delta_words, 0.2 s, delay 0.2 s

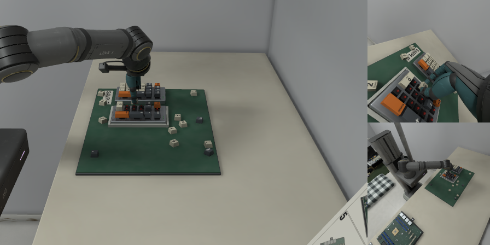R -114 554 1139, 0 100 0, -3 0 100, 4, tips 13 28 104, 13 50 105, 6 37 53. Base. Camera 607, 1 48 88, 100 -3 0

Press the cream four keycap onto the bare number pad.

R left 1 down 11 away 1 tipaway 0 close 4t501511497i501490497m500500500 B500500500
